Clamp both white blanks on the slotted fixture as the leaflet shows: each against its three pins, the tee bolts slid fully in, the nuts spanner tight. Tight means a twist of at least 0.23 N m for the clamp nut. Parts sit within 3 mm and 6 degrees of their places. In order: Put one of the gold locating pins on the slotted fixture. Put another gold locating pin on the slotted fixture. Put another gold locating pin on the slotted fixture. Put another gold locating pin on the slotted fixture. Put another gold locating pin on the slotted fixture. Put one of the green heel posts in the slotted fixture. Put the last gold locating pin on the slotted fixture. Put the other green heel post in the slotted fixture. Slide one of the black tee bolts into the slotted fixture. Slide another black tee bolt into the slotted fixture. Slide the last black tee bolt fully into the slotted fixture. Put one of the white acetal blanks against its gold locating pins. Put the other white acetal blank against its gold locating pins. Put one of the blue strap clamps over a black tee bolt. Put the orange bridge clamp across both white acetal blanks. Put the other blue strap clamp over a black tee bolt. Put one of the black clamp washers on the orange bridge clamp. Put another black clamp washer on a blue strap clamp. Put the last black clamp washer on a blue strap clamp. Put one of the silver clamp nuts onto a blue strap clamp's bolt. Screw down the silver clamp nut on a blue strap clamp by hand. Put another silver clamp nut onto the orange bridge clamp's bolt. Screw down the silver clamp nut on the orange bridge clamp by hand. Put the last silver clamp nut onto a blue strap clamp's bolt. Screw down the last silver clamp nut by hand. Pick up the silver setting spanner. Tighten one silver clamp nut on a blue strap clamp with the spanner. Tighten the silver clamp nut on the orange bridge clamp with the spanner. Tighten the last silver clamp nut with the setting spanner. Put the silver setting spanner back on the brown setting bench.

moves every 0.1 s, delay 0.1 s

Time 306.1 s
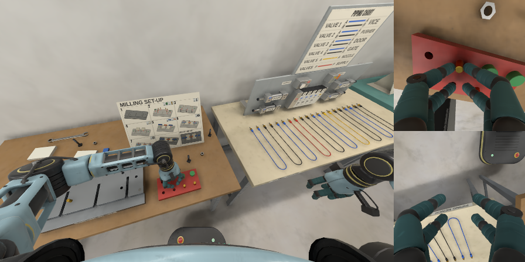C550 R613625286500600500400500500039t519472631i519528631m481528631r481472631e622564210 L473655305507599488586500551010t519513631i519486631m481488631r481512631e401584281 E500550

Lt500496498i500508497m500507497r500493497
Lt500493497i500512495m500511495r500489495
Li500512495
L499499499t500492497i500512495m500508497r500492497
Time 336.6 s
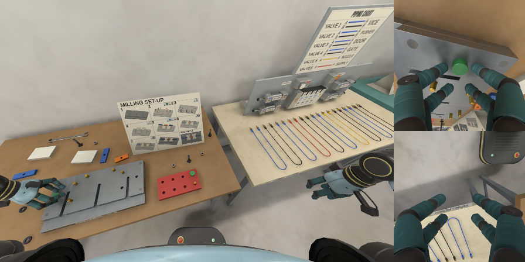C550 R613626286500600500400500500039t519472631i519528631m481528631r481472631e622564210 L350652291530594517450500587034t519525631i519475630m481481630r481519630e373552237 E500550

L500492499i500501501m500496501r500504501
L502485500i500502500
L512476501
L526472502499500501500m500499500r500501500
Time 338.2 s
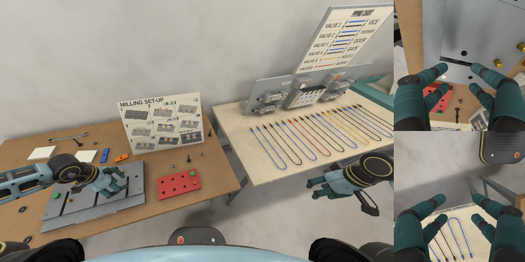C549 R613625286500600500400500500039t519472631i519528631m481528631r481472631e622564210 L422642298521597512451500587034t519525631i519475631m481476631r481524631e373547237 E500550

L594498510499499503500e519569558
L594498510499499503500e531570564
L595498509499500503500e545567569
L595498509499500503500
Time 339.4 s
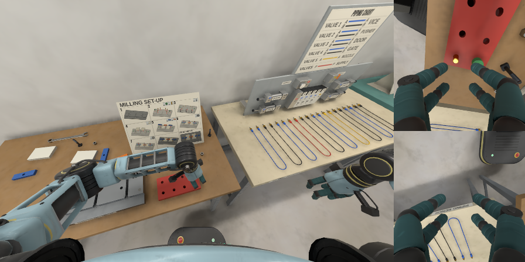C550 R613626286500600500400500500039t519472631i519528631m481528631r481472631e621564210 L500644306512599507450500586034t519525631i519475631m481476631r481524631e417594284 E500550

hold
L500505499
hold
hold
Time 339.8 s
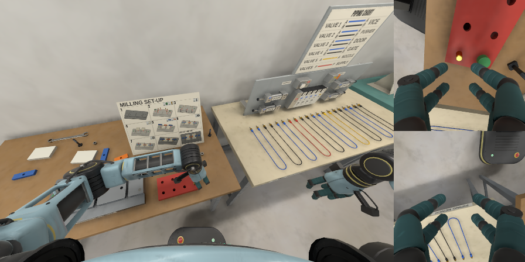C550 R613625286500600500400500500039t519472631i519528631m481528631r481472631e621564210 L503648306512599507450500586034t519525631i519475631m481476631r481524631e422595284 E500550

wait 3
L498500499
L497500499
hold
hold
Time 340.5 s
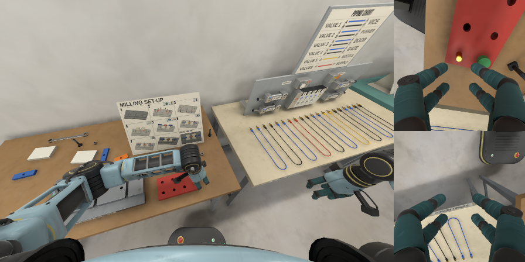C550 R613625286500600500400500500039t519472631i519528631m481528631r481472631e621564210 L502648306512599507450500587034t519525631i519475631m481476631r481524631e421595284 E500550

hold
hold
L499508498t500497499i500504499m500504499r500496499
L499516498t500487496i500519494m500518494r500482494
L499521497t500496499i500505499m500505499r500495499
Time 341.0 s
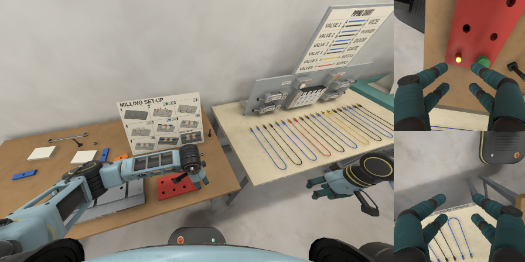C550 R613625286500600500400500500039t519472631i519528631m481528631r481472631e621564210 L502648306512599507450500587034t519525631i519475631m481476631r481524631e421596284 E500550

L499521498t500488497i500518494m500518494r500482494
L499515498t500503502i500494503m500494503r500506503
Lt500504502
Li500490504
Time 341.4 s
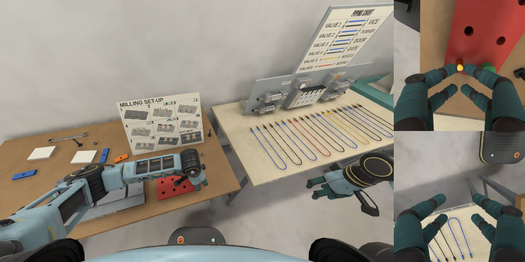C550 R613625286500600500400500500039t519472631i519528631m481528631r481472631e621564210 L502654306512599507450500587009t519514629i519489628m481490627r481510627e421597282 E500550

hold
Li500498500
hold
Lt500495500i500506500m500505500r500495500
Li500505500
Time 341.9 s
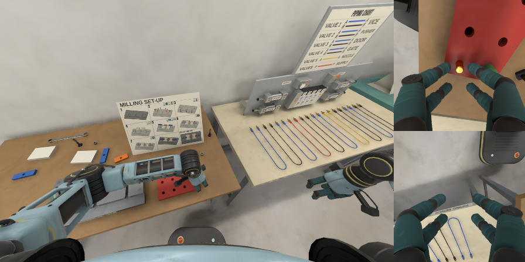C550 R613625286500600500400500500039t519472631i519528631m481528631r481472631e621564210 L502655306512599507450500587024t519520631i519480631m481480631r481520631e421598282 E500550

Lt500495500i500505500m500505500r500495500
Lt500495500i500505500m500505500r500495500
Lt500495500i500505500m500505500r500495500
Lt500498499i500504499m500504499r500496499
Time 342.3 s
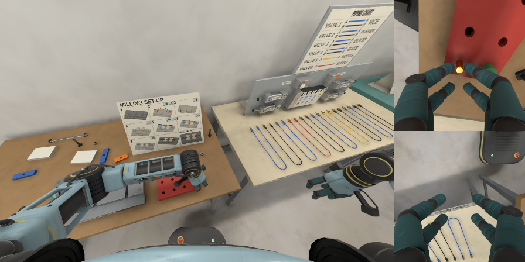C550 R613625286500600500400500500039t519472631i519528631m481528631r481472631e621564210 L502655306512599507450500587014t519515631i519485631m481485631r481515631e421598282 E500550

Lt500495498i500508497m500508497r500492497
Lt500492497i500513495m500511495r500489495
Lt500492497i500512495
L499495499t500492497i500513495m500508497r500492497
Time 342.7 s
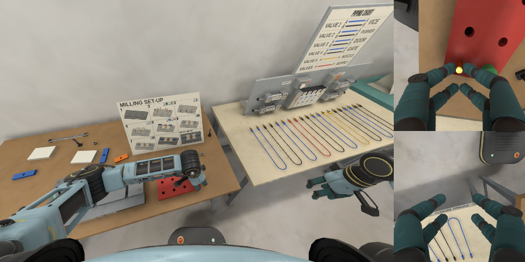C550 R613625286500600500400500500039t519472631i519528631m481528631r481472631e621564210 L502655306512599507450500587007t519512631i519488631m481493629r481507629e421598282 E500550

L499490499
L499482499r500493497
L498477499
L489472499
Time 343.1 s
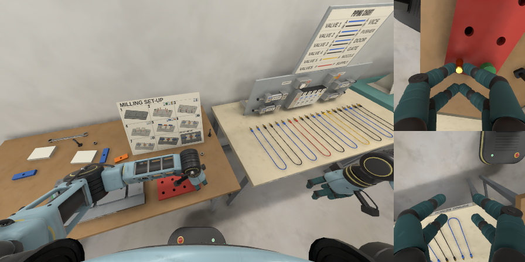C550 R613625286500600500400500500039t519472631i519528631m481528631r481472631e621564210 L502653306512599507450500587007t519511631i519488631m481494629r481506629e421597282 E500550

L478471498e479486503
L461476497
L447483496
L436490495
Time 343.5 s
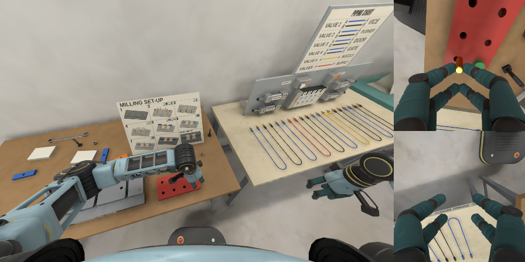C550 R613626286500600500400500500039t519472631i519528631m481528631r481472631e621564210 L498646306513599507450500586007t519511631i519488631m481494629r481506629e415594283 E500550

L430495494
L428498494
L428500493
L428500494
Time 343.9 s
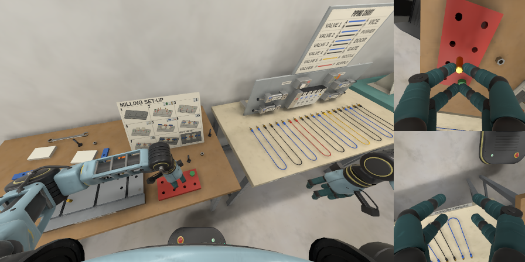C550 R613625286500600500400500500039t519472631i519528631m481528631r481472631e622564210 L477642304513599507450500586007t519511631i519488631m481494629r481506629e398587275 E500550

L428500494
L427500494
L428500493
L428499494500500501500
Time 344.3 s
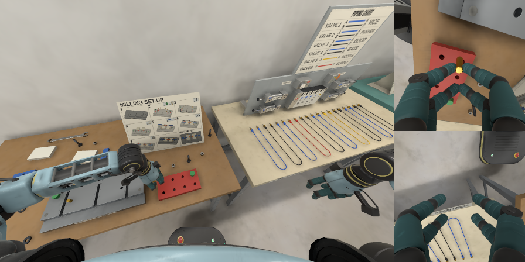C550 R613625286500600500400500500039t519472631i519528631m481528631r481472631e622564210 L455642303513599507450500587007t519511631i519488631m481494629r481506629e383576261 E500550

L430499494
L435499495
L441500495
L449501495
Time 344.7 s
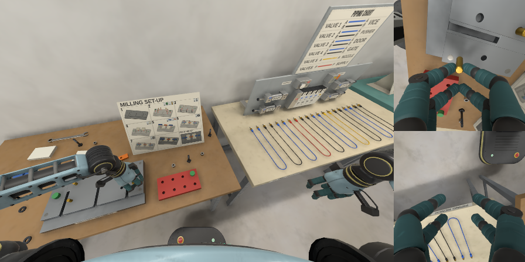C550 R613625286500600500400500500039t519472631i519528631m481528631r481472631e622564210 L434642302513599507450500587007t519511631i519488631m481494629r481506629e375561248 E500550

L458502496500500501500
L471507497
L484511498
L494510499
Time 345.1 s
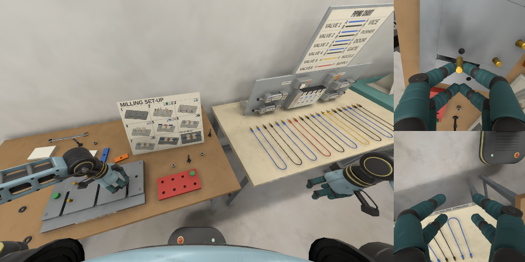C550 R613625286500600500400500500039t519472631i519528631m481528631r481472631e622564210 L420643301512599507450500587007t519511631i519488631m481494629r481506629e373553241 E500550

L499506499
L500502499
hold
L500500499
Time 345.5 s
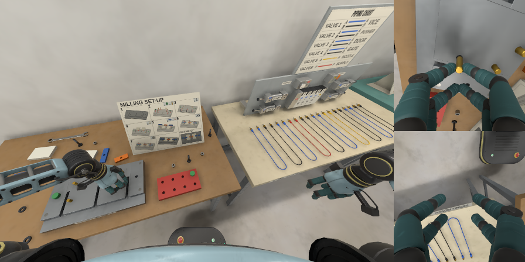C550 R613625286500600500400500500039t519472631i519528631m481528631r481472631e622564210 L418646300512599507450500587007t519511631i519488631m481494629r481506629e373554242 E500550

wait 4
L501500500
hold
hold
hold
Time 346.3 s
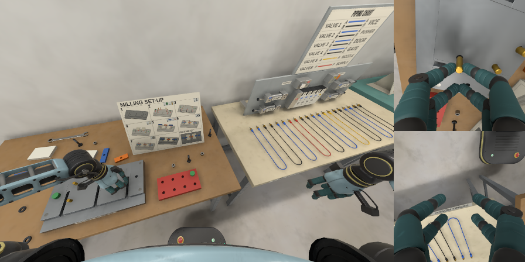C550 R613625286500600500400500500039t519472631i519528631m481528631r481472631e622564210 L418646300512599507450500587007t519511631i519488631m481494629r481506629e373554242 E500550

L500499499
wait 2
L500501499
L500503499
hold
L500502499
hold
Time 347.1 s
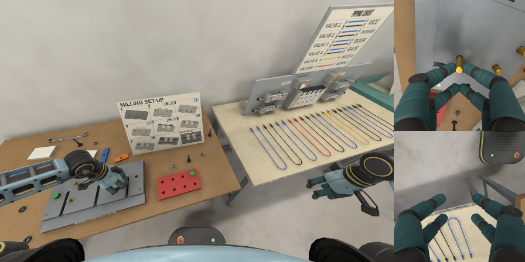C550 R613625286500600500400500500039t519472631i519528631m481528631r481472631e622564210 L418647300512599507450500587007t519511631i519488631m481494629r481506629e373555242 E500550

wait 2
L500501499
L501502499
L501504499
L500506499
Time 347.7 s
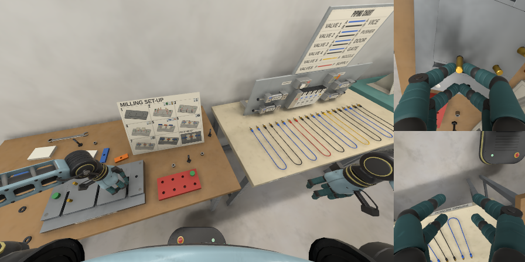C550 R613625286500600500400500500039t519472631i519528631m481528631r481472631e622564210 L418647300512599507450500587007t519511631i519488631m481494629r481506629e373555242 E500550

L500509499
L499511499
L499510499
L499508499
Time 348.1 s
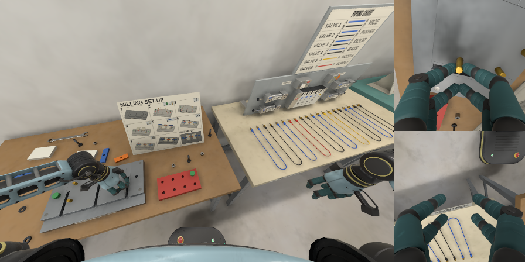C550 R613625286500600500400500500039t519472631i519528631m481528631r481472631e622564210 L418650300512599507450500586007t519511631i519488631m481494629r481506629e373556243 E500550

L500505499
hold
hold
hold
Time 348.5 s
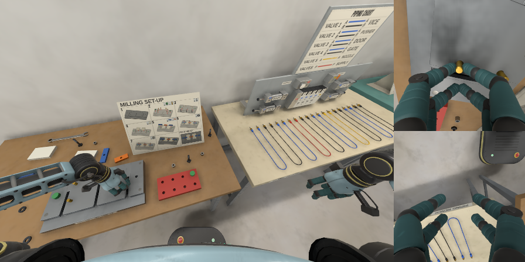C550 R613625286500600500400500500039t519472631i519528631m481528631r481472631e622564210 L418652300512599507450500587007t519511631i519488631m481494629r481506629e374558243 E500550

hold
Lt500495498i500509496m500505498r500495498
Lt500498499i500503499m500502499r500498499
Lt500501500i500499500m500499500r500501500
Lt500503500i500497500m500497500r500503500
Lt500505500i500495500m500495500r500505500
Lt500507500i500493500m500491501r500509501
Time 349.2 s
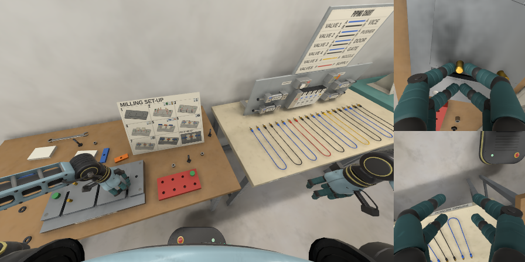C550 R613625286500600500400500500039t519472631i519528631m481528631r481472631e622564210 L418652300512599507450500587010t519513631i519487631m481492629r481508629e374558244 E500550

Lt500504500i500495500m500491501r500509501
Lm500493501r500507501
L500498500m500496501r500504501
L500491500
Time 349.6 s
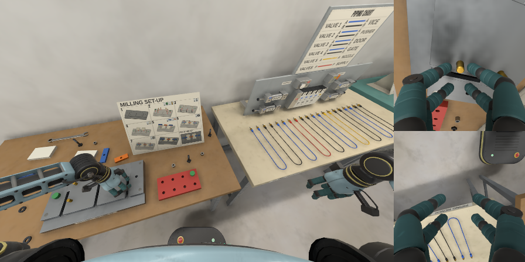C550 R613625286500600500400500500039t519472631i519528631m481528631r481472631e622564210 L418652300512599507450500586022t519519631i519481631m481483630r481517630e374558244 E500550

L502482500
L512473502501500498500m500499500r500501500
L527470505501500497500
L549475510502500496500
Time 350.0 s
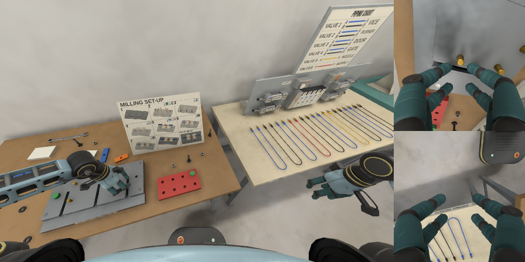C550 R613625286500600500400500500039t519472631i519528631m481528631r481472631e622564210 L420647301512599508450500586022t519519631i519481631m481481631r481518631e373556243 E500550

L568483514502500495500
L582491518503500495500e516545543
L590496519503500494500e525552551
L593498520504500494500e535553556
